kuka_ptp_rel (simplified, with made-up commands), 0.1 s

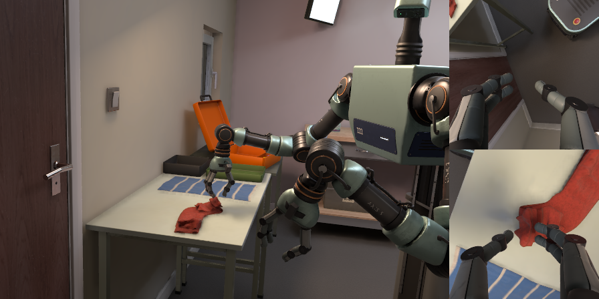R joints 13 40 88 41 -99 -18, 480 -466 70, 4 2 -100, 96 29 5, 34, tips 0 -26 145, 12 25 146, -12 25 146. L joints 6 26 125 47 -106 -21, 448 233 165, 24 -33 -91, -65 65 -40, 36, tips 0 27 145, 12 -26 146, -12 -26 147. Torso joints 727. Base. Camera 707 1039 538, -15 -97 -19, -99 15 5

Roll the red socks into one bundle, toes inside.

R: PTP_REL {A1 -0.16, A2 -1.09, A3 -1.91, A4 -1.13, A5 2.37, A6 -0.70}
R: GRIP(34.1)
L: PTP_REL {A1 0.07, A2 -0.05, A3 -0.15, A4 -0.03, A5 0.00, A6 -0.08}
L: GRIP(36.4)
